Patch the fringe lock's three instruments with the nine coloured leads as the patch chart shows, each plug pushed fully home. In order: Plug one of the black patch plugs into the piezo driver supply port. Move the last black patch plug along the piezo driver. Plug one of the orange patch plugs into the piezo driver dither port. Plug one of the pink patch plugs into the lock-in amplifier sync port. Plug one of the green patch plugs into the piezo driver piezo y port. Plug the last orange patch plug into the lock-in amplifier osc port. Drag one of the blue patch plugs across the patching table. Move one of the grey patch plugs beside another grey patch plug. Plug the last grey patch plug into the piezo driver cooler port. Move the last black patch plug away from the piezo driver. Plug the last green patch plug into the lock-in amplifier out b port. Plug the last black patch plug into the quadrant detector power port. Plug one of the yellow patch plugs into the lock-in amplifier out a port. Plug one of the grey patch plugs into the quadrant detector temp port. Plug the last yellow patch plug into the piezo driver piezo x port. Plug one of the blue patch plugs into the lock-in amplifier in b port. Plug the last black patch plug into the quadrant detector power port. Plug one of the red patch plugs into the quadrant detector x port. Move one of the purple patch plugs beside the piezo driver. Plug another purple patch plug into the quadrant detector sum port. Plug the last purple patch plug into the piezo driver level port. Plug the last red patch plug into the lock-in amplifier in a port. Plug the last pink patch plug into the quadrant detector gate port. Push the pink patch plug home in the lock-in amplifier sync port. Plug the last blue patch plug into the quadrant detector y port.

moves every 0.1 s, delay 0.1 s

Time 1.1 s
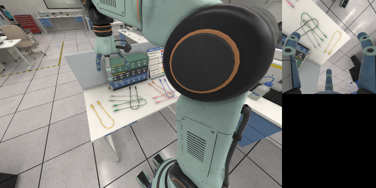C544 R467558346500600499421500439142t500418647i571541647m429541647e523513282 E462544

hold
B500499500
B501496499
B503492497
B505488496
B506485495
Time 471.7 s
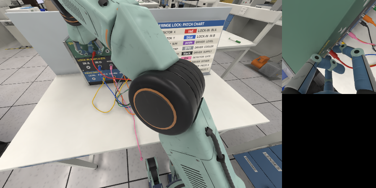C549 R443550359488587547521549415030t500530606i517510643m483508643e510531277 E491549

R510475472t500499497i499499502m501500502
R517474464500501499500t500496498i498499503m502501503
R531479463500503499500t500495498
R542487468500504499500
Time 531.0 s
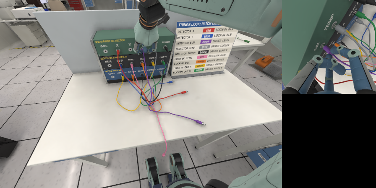C549 R502551364492583555513556418025t500528602i513508643m485509644e548510253 E491549

Ri504502502m498501501
Rt500500499i501500503m501499502
Ri498498503
Rt500500501
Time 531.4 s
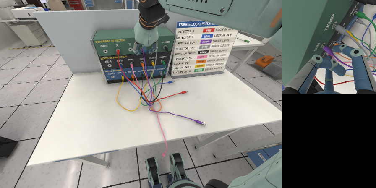C549 R502551364492583555513556418029t500528600i517510646m483510646e548510253 E491549

hold
Rt500500502
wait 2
R501490493
R502480484500501500500
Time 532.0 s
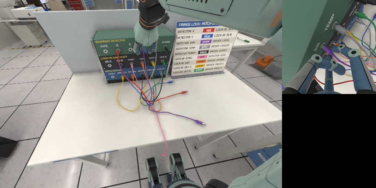C549 R502549363492583555513556418026t500528602i515509646m485509646e549509252 E491549

R508475470500503500500
R515477461500506500500
R525485457501513499500
R534494458502520499500
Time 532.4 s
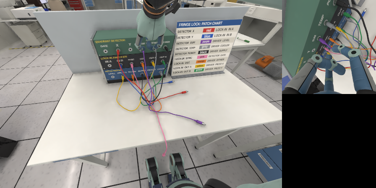C549 R510540345501582557501557418026t500528602i515509646m485509646e557507241 E491549

R539501459503524500500
R540507461504527500500
R540515464502532500500
R537523468499536500500
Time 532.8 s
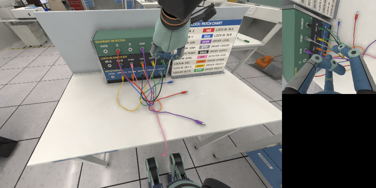C549 R526543331521579558472561426026t500528602i515509646m485509646e569508230 E491549

R533530472498538499500
R529533475498538498500
R528534476500538496500
R529536476502538494500
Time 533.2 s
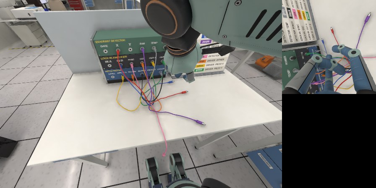C549 R542558317553577534436563457026t500528602i515509646m485509646e569508231 E491549

R526537478502537493500
R522539480502538493500
R518542483502538494500
R514543486501538495500
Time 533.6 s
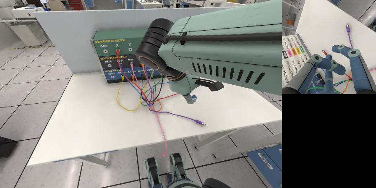C549 R551572309570572507429570493026t500528602i515508646m485509646e560507238 E491549

R510542489499537496500
R507540491499535497500
R505533493499528497500
R504524495499521497500
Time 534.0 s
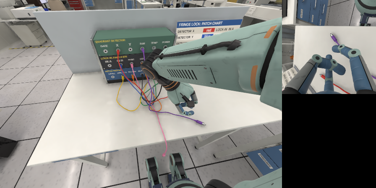C549 R555589303568567470438574527026t500528602i515508646m485509646e549509252 E491549

R502512497500511499500
hold
hold
hold
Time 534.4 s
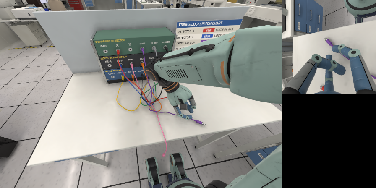C549 R555592302565566464442575532026t500528602i515508646m485509646e547510255 E491549

R507504496
R515509492500499500500
R519512490
R519515490500499499500
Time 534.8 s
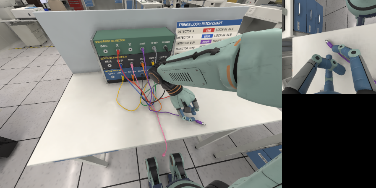C549 R561596299566566464442575532026t500528602i515508646m485509646e549509253 E491549

R513516493
R506515496500499500500
R502509499
R501504500i500503502m500503502
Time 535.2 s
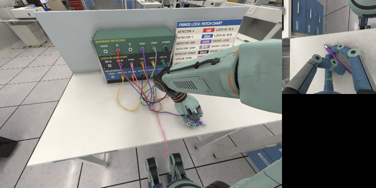C549 R564601297567566465442575531023t500528602i515505645m485505645e549509253 E491549

Ri501507503m500507503
Ri501511504m500510504
Ri501515504m500514504
R501503499i482497492m517497492
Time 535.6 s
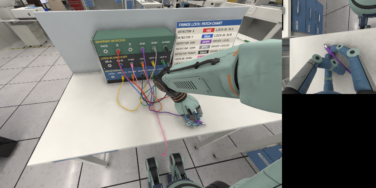C549 R564601298567566465442575531023t500528602i514505646m486506646e549509253 E491549

Ri480497490m519496490
Rt500500499i482497490m517496490
Ri485500493m515499493
Ri486501494m514501494
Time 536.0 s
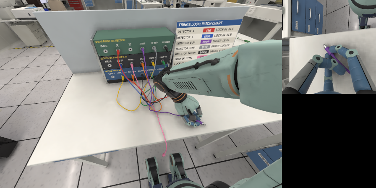C549 R564601297566566465442575531018t500528601i511503644m489503644e549509253 E491549

Rt500500501i486502494
hold
hold
hold
hold
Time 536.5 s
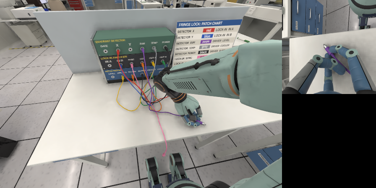C549 R564601297566566465442575531018t500528603i511503644m489503644e549509253 E491549

hold
R500498500
R500496500
R500493500
R499491500
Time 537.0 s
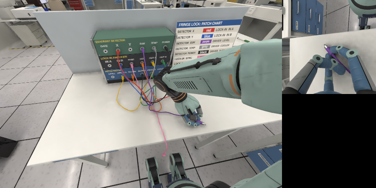C549 R565600297566566465442575531019t500528602i511505645m489505645e549509252 E491549

R499488500500499500500
R499483501500497500500
R494469502499492500500
R489456503499485500500
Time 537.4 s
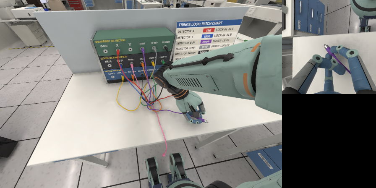C549 R563591298568566468440575527019t500528603i511505645m489505645e551508247 E491549

R483450505500477500500
R478451507500471501500
R472455508499466501500
R468461509499463502500
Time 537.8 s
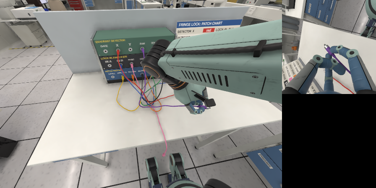C549 R554570302574567498433574501019t500528602i511505645m489505645e561507237 E491549

R465468510499462502500
R463474510499462503500
R461479510499461502500
R461482509499461502500
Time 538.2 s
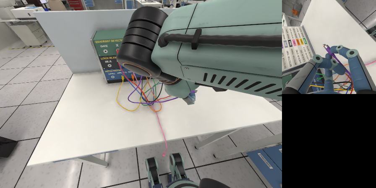C549 R538558307561570537441571463019t500528602i511505645m489505645e572509236 E491549

R459486510499461502500
R457489510498461502500
R454493510498461501500
R452497511498460501500
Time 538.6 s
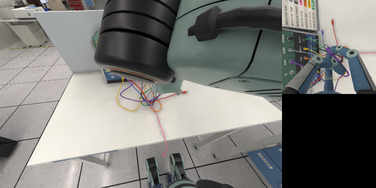C549 R519554312531573561469569434019t500528603i511505645m489505645e579511239 E491549

R449500511499460502500
R448503510500462502500
R448506510503465500500
R446510511505469497500
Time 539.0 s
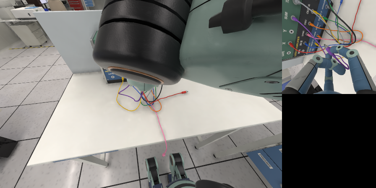C549 R496555317494573568509569428019t500528602i511505645m489505645e579511239 E491549

R448515511505478494500
R449520512506485491500
R450524512507490488500
R450527512508493487500
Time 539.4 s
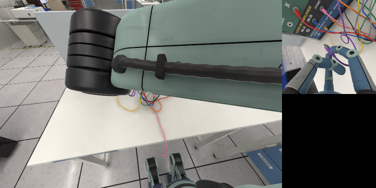C549 R474562322487569572535571438019t500528603i511505645m489505645e563509247 E491549

R452530514508496487500
R458532518507500489500
R470536526505505493500
R483537534503510496500
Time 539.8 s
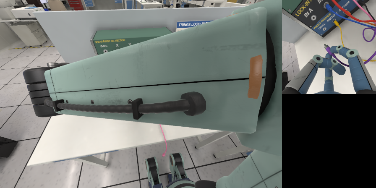C549 R456578332500563578546569444020t500528602i511505645m489506645e537511256 E491549

R495534540502511498500
R501530542501510500500
R503521535501508501500
R503513525501505500500
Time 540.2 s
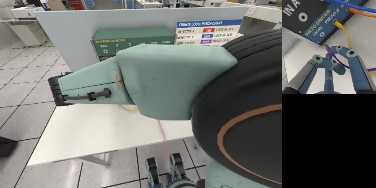C549 R456589347511562578539569439020t500528602i511505645m489506645e523518264 E491549

R502507513501502500500
hold
R501500500
hold
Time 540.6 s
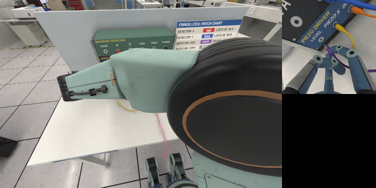C549 R457590350513561578538570439019t500528603i511505645m489506645e521519266 E491549

R500500502
R500498507499501500500
R500497512498501500500
R499497512
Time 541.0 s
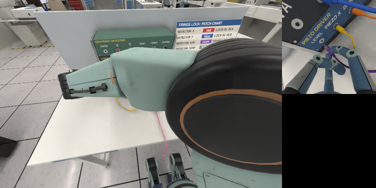C549 R457590353513563577537569438020t500528602i511505645m489506645e521520267 E491549

R499499507
R499500504
R500500504
R500500505
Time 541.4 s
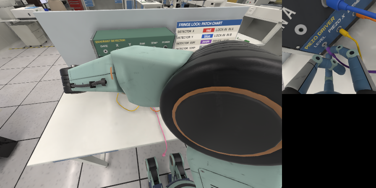C549 R456589356513563577537569437020t500528603i511506645m489506645e520521268 E491549

R499500505
hold
hold
hold
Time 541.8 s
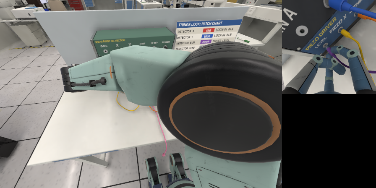C549 R456589356513563577537568437021t500528602i511507645m489507645e520521268 E491549

Rt500500499i484491490m515490490
hold
Ri485491490
Rt500500501i486495492m515494492
Ri487497493m515497493
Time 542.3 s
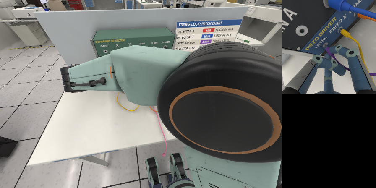C549 R456589356513563577537568437018t500528601i511503643m489502644e520521268 E491549

Rm514498493
Rt500500498
hold
hold
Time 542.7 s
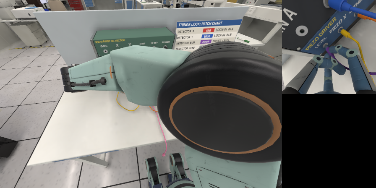C549 R456589356513563577537568437018t500528601i511503643m489503644e520521268 E491549

hold
hold
R501502502
R502503503
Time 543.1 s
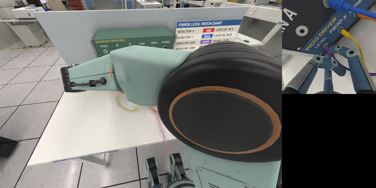C549 R456590356513563577537568437018t500528600i511503643m489503644e520521268 E491549

R501502505
R500501507
R500500508
R500500508
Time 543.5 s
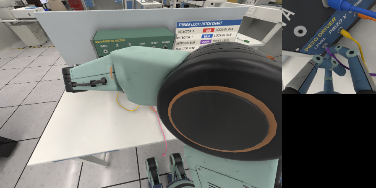C549 R456590357513563577537568437018t500528600i511504643m489504644e519522269 E491549

R500501507
hold
R500501506
hold
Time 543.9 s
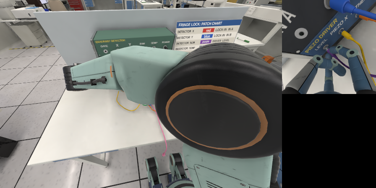C549 R456590358514563576537568437018t500528600i510504643m490505643e519522269 E491549

hold
Rt500500502i503502499m497502499
Ri508504499m492504499
Rm492504499
R500501502i508505499m493505499
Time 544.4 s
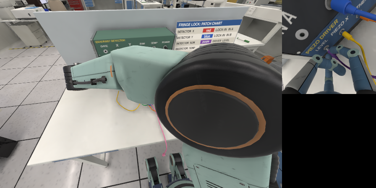C549 R456590359513563577537568437023t500528602i514506642m486507642e519522269 E491549

Rt500500499i504503501m494504501
Rt500500498i500501503m500501503
Ri495499502m504498502
Ri495499502m505497502
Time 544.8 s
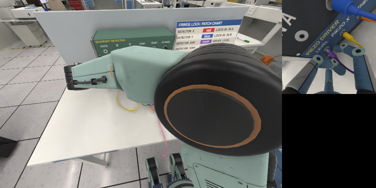C549 R456590359513563577537569437032t500528601i519509644m481511644e519522269 E491549

Ri497500502m503498502
Rt500500501i499500502
Rt500500502
Rt500500502
R500500499
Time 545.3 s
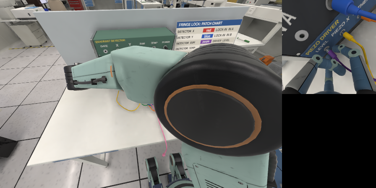C549 R456590359513563577537569437026t500528602i515509646m485508646e519522269 E491549

R501500494499501500500
R502501489
R503501486498501500500
R504501487
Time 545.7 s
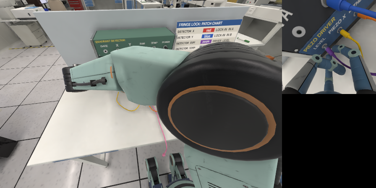C549 R457590355514564576536568436026t500528602i515509646m485508646e520521268 E491549

R502500492
hold
hold
hold
Ri491495499m508496500
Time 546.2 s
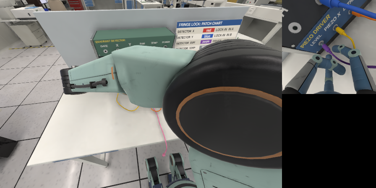C549 R458590353514564575536567435026t500528602i515509646m485508646e521520267 E491549

Ri488493496m512493496
Ri488493495m513493495
Ri489494495m511494494
Ri486493492m516493491
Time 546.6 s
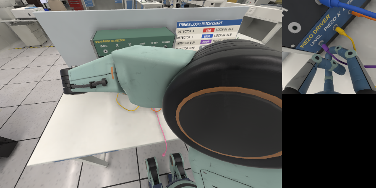C549 R458590353515564575536567435016t500528602i509503645m491503645e521520267 E491549

Ri484495492m516494491
Ri482496490
Ri480498488
Rt500500498i479500488
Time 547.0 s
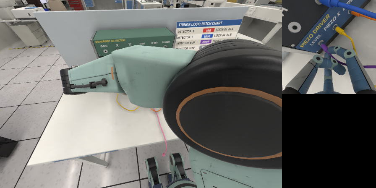C549 R458590353515565575536567435014t500528602i507501644m491501645e521520267 E491549

Ri478502488
hold
hold
R501501502
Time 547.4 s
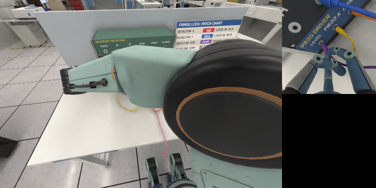C549 R458590353514565575536567435014t500528600i506503644m490502645e521520267 E491549

R501501503
R500501506
R499501509
R499501511
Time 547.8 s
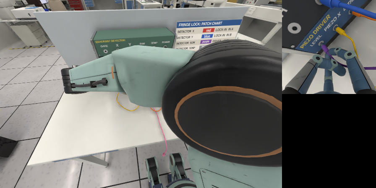C549 R457591354514565575536567435016t500528600i503506643m488504646e520521268 E491549

R499500512t500500502i497492498
R500500512t500499500i496485496
R500500512t500499499i495482495
R501500512i494481493
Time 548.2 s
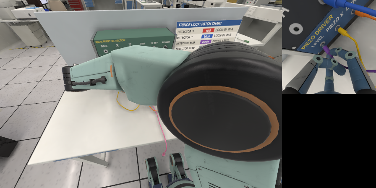C549 R457591356515565574536567435015t500528601i507505645m492506645e519521269 E491549

R500500508i492481491
R500500505i491480489
R501500501
hold
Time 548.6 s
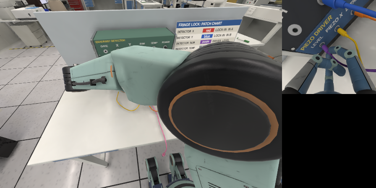C549 R458591355515565575536567435013t500527600i509500644m493502644e520521268 E491549

R500499503500500500500
hold
hold
Ri505505501m494504501
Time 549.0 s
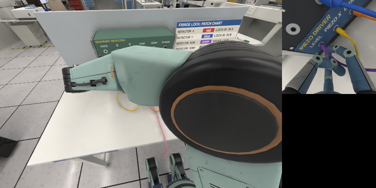C549 R458591355515565574536566435013t500527600i510497643m494501644e520521268 E491549

Ri507506500m492505500
hold
Ri508504499m492503499
Rt500501501i506503501m492504501
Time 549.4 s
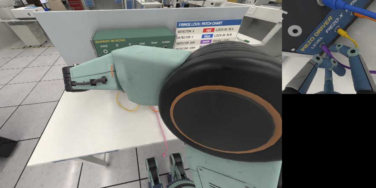C549 R458591355515565575536567435023t500527600i516503643m487505644e520521268 E491549

Ri502504502m497503502
Ri498504503m500502503
Rt500500502
Ri497502501m502500501
